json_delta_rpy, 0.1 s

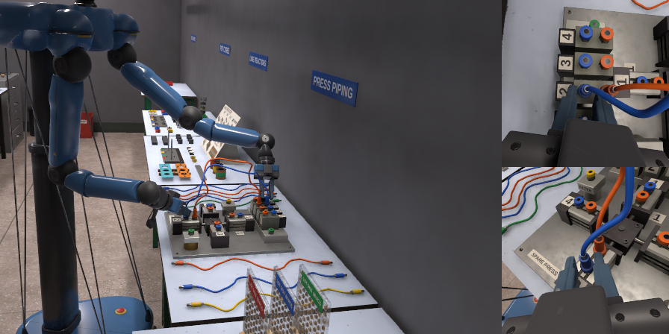R 419 -97 892, 35 75 -56, 91 -42 0, 24. L 707 56 927, 12 -56 -82, -98 -21 0, 24. Base. Camera 776 -1657 1559, -8 95 -29, 99 10 7

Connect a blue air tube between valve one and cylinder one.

{"right": {"position": {"x": -3.5, "y": -7.7, "z": 6.4}, "rotation": {"roll": 1.1, "pitch": -0.9, "yaw": 0.0}}, "left": {"position": {"x": -1.4, "y": 5.5, "z": 8.6}, "rotation": {"roll": -1.0, "pitch": -0.2, "yaw": 0.0}}}
